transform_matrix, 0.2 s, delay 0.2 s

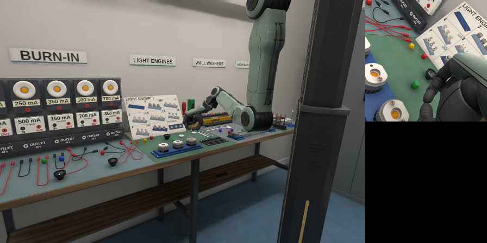R 453 -225 894, 10 -1 -99, 99 1 10, 0, tips 22 44 129, 25 66 131, 8 54 78, -13 50 69. Base. Camera -24 826 1233, 44 -86 -24, -89 -46 2
matrix: -0.008 0.995 0.103 0.453 1.000 0.009 -0.007 -0.225 -0.008 0.103 -0.995 0.894; gripper: 0.000; thumb: 0.022 0.044 0.129; index: 0.025 0.066 0.131; middle: 0.008 0.054 0.078; ring: -0.013 0.050 0.069
base: 0.000 0.000 0.000

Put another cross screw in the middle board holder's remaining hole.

matrix: -0.010 0.994 0.108 0.483 1.000 0.010 -0.002 -0.139 -0.003 0.108 -0.994 0.884; thumb: 0.022 0.048 0.127; index: 0.026 0.063 0.129; middle: 0.008 0.053 0.078
